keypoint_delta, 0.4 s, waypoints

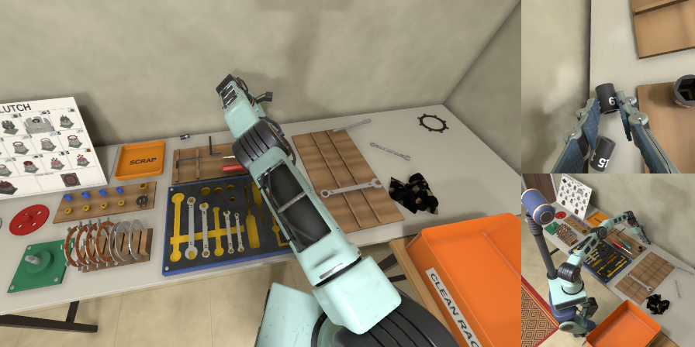R 40 635 737, 49 81 33, 37 16 -92, 26. Base. Camera 680, 0 80 61, 100 0 0

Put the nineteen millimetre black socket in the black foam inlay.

R500436477472521479463518494
